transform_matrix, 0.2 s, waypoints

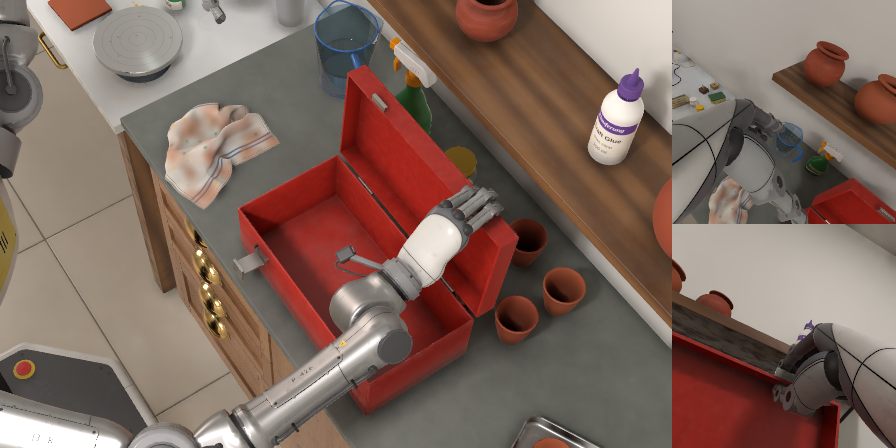R 818 206 319, 54 77 -33, 31 18 93, 6, tips 18 43 131, 24 61 133, 6 68 134, -11 66 131. L 401 430 440, 74 -8 -67, 11 -97 23, 104, tips 9 10 133, 25 -112 135, 7 -113 135, -11 -113 131. Camera 766 -679 1621, -9 53 -85, 98 19 1
right matrix: -0.780 0.309 0.545 0.818 0.610 0.180 0.771 0.206 0.140 0.934 -0.329 0.319; gripper: 0.006; thumb: 0.018 0.043 0.131; index: 0.024 0.061 0.133; middle: 0.006 0.068 0.134; ring: -0.011 0.066 0.131
left matrix: 0.663 0.105 0.741 0.401 0.242 -0.967 -0.080 0.430 0.708 0.232 -0.666 0.440; gripper: 0.104; thumb: 0.009 0.010 0.133; index: 0.025 -0.112 0.135; middle: 0.007 -0.113 0.135; ring: -0.011 -0.113 0.131

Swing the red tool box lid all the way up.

right matrix: -0.769 0.348 0.537 0.827 0.624 0.223 0.749 0.214 0.141 0.911 -0.388 0.318; gripper: 0.000; thumb: 0.016 0.047 0.130; index: 0.024 0.059 0.133; middle: 0.006 0.066 0.134; ring: -0.011 0.065 0.130
left matrix: 0.662 0.104 0.742 0.401 0.241 -0.967 -0.080 0.429 0.709 0.232 -0.666 0.440
